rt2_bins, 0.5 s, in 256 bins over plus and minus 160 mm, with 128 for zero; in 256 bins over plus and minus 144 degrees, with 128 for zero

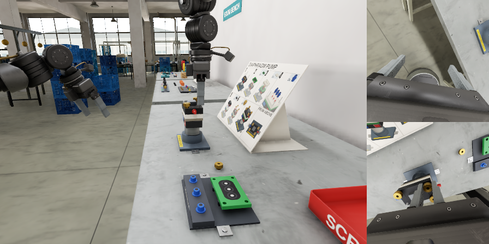R 581 -176 160, 0 0 -100, -84 -54 0, 21. L 426 158 111, 40 -11 -91, -3 -99 11, 110. Base. Camera -7 -512 298, 79 54 -29, 56 -83 -2

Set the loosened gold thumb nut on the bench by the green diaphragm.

0 115 106 137 128 128 108 254 128 128 128 128 128 128 0 128 128 128
